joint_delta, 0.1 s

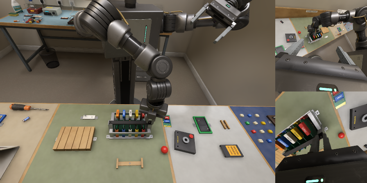R joints 114 -7 -135 75 -48 34 -152, 590 -34 120, 1 0 -100, 54 84 0, 14. L joints 108 57 -54 117 -70 33 -50, 451 199 471, 26 -77 -58, -79 -51 33, 110. Torso joints 740. Base. Camera 873 -222 639, -66 26 -71, 29 95 7

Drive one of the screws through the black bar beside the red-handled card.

R499500500500499500502500 B500500500
